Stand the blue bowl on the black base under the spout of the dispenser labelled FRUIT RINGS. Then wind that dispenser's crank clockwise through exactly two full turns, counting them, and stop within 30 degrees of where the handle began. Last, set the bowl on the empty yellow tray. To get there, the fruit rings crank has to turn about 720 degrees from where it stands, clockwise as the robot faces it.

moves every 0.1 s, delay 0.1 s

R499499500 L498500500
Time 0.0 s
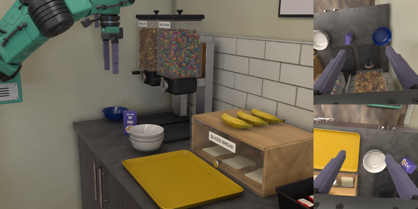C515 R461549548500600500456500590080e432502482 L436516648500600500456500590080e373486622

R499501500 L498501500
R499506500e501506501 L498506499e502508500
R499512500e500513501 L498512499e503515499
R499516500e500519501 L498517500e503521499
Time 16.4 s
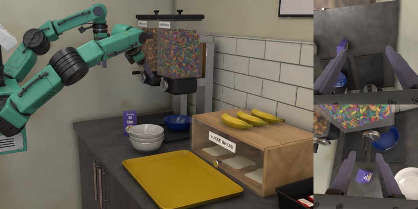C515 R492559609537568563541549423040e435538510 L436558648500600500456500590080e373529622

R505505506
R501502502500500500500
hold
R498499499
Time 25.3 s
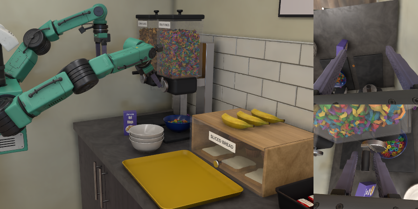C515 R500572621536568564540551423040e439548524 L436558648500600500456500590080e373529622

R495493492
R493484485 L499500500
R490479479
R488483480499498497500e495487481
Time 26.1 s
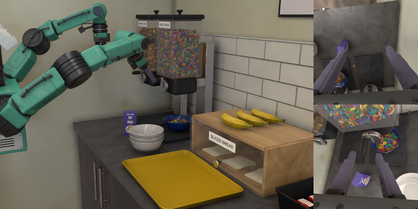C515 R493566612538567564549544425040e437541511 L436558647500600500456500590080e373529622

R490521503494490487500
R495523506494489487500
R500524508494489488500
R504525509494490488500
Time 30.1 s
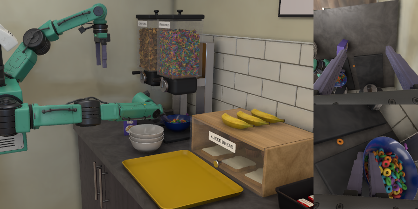C515 R510621639543557570589459479009e440582539 L436559648500600500456500590080e373529622

R498481498
R497486497
R498492498
R499497498500500498500
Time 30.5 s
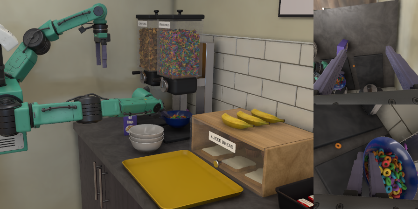C515 R510616639544556570588459478009e441579538 L436558648500600500456500590080e373529622

R498498499
hold
hold
hold
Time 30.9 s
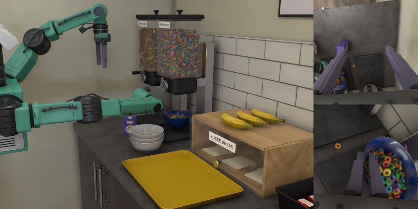C515 R510617639544556570588458478009e441579538 L436559648500600500456500590080e373529622

hold
hold
hold
hold
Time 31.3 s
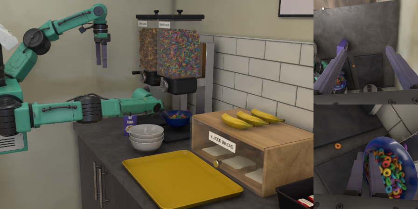C515 R510616639544556570588458478009e441579538 L436558648500600500456500590080e373529622

hold
hold
hold
hold
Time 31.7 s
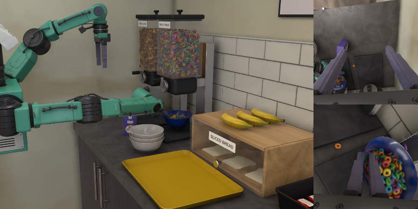C515 R510616639544556570588458478009e441579538 L436558648500600500456500590080e373529622

hold
hold
hold
hold
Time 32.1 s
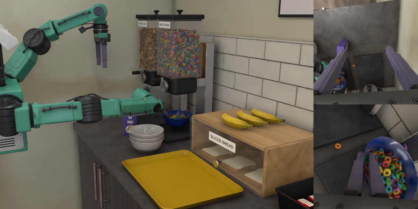C515 R510617639544556570588458478009e441579538 L436558648500600500456500590080e373529622

hold
hold
hold
hold
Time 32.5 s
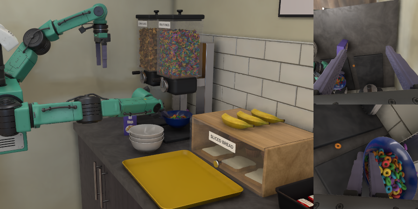C515 R510617639544556570588458478009e441579538 L436558648500600500456500590080e373529622

hold
hold
hold
hold
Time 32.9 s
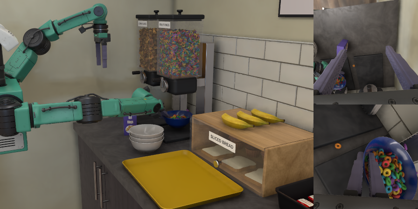C515 R510617639544556570588458478009e441579538 L436558648500600500456500590080e373529622

hold
hold
hold
hold
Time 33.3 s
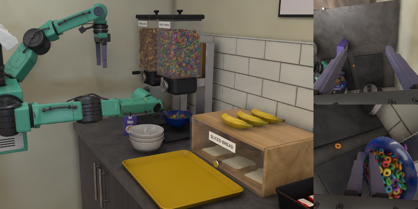C515 R510617639544556570588458478009e441579538 L436558648500600500456500590080e373529622

hold
hold
hold
hold
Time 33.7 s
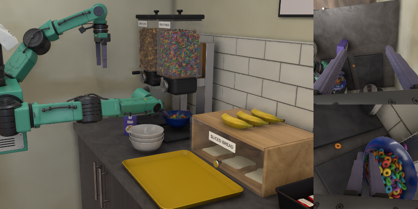C515 R510617639544556570588458478009e441579538 L436558648500600500456500590080e373529622

hold
hold
hold
hold
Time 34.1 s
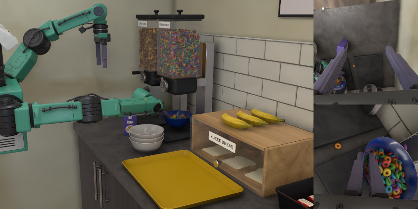C515 R510617639544556570588458478009e441579538 L436558648500600500456500590080e373529622

hold
hold
hold
hold
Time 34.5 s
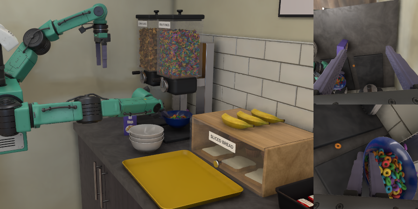C515 R510617639544556570588458478009e441579538 L436558648500600500456500590080e373529622

hold
hold
hold
hold
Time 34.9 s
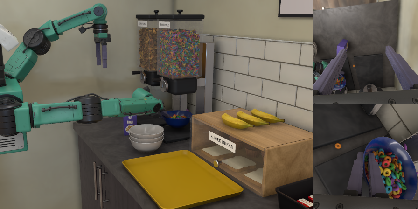C515 R510617639544556570588458478009e441579538 L436558648500600500456500590080e373529622

hold
hold
hold
hold
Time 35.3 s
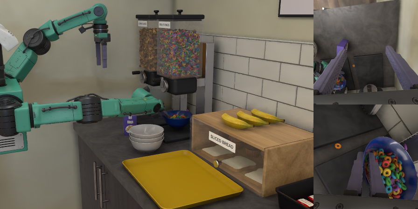C515 R510617639544556570588458478009e441579538 L436558648500600500456500590080e373529622

hold
hold
hold
hold
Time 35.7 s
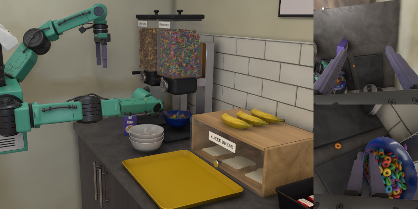C515 R510617639544556570588458478009e441579538 L436558648500600500456500590080e373529622

hold
hold
hold
hold
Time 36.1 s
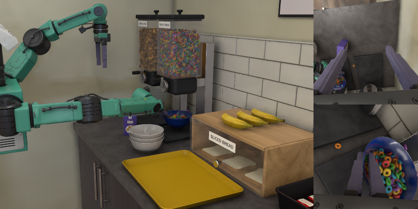C515 R510617639544556570588458478009e441579538 L436558648500600500456500590080e373529622

hold
hold
hold
hold
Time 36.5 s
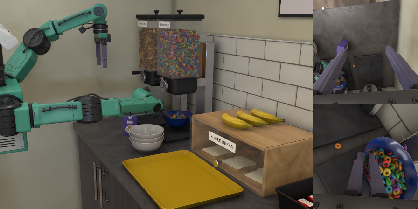C515 R510617639544556570588458478009e441579538 L436558648500600500456500590080e373529622

hold
hold
hold
hold
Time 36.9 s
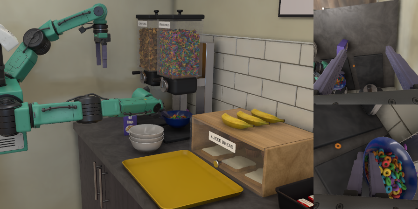C515 R510617639544556570588458478009e441579538 L436558648500600500456500590080e373529622

hold
hold
hold
hold
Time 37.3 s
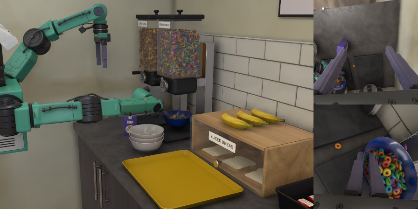C515 R510617639544556570588458478009e441579538 L436558648500600500456500590080e373529622

hold
hold
hold
hold
